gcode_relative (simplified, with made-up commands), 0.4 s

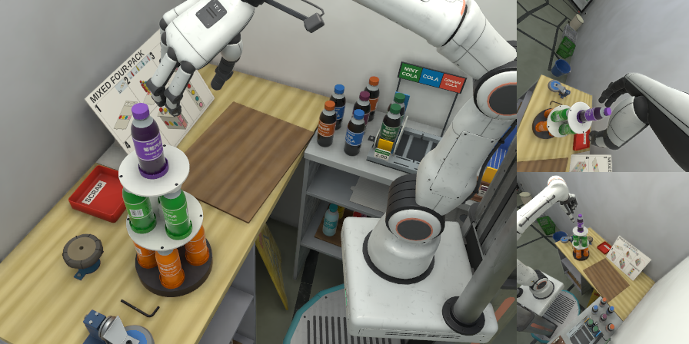R 511 -9 580, 26 -21 -94, 72 69 5, 76, tips 21 17 176, 33 115 178, 9 115 178, -14 57 94, -31 56 84. Camera 361 670 1125, 4 -67 -74, -100 -6 0

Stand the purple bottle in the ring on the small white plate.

G91 G1 X-21.3 Y0.5 Z0.6 A0.0 B0.0 C0.0 S76.4
